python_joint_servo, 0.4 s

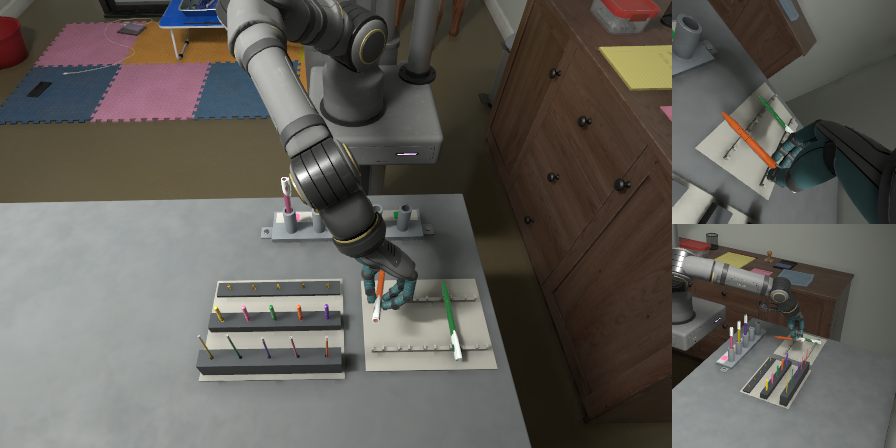R joints -130 -56 -109 85 -33 52 -69, 563 24 83, 20 -19 -96, 18 97 -15, 7, tips 13 29 105, 20 49 105, 5 48 105. Torso joints 527. Base. Camera 839 -30 602, -62 -1 -79, 0 100 -2
arm.servo_j([-2.268, -0.986, -1.907, 1.484, -0.575, 0.916, -1.209])
arm.gripper.move(0.007)
arm.move_thumb(0.013, 0.029, 0.105)
arm.move_index(0.020, 0.049, 0.105)
arm.move_middle(0.005, 0.048, 0.105)
torso.move(0.527)
base.move(0.000, 0.000, 0.000)

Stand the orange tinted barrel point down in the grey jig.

arm.servo_j([-2.065, -0.563, -1.832, 1.911, -0.637, 0.557, -0.898])
arm.gripper.move(0.000)
arm.move_thumb(0.014, 0.034, 0.103)
arm.move_index(0.019, 0.048, 0.105)
arm.move_middle(0.006, 0.046, 0.104)
